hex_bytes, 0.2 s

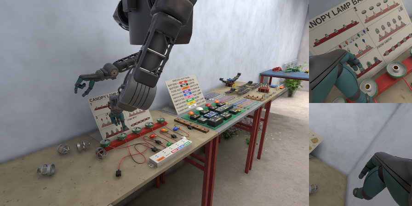R -412 261 963, -46 81 -35, -64 -58 -50, 16, tips 15 25 125, 15 69 126, 7 44 74, -10 40 66. L -211 475 983, 16 98 10, 58 -1 -82, 76, tips 15 -1 124, 24 -92 125, 6 -92 125, -10 -40 66. Base. Camera 588, -1 32 95, 100 2 0

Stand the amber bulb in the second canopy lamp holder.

800800800800800800D4A80080080080080080080080080080080080080080080080080080033D8008008008008008008008008008008008007DE7F47EB
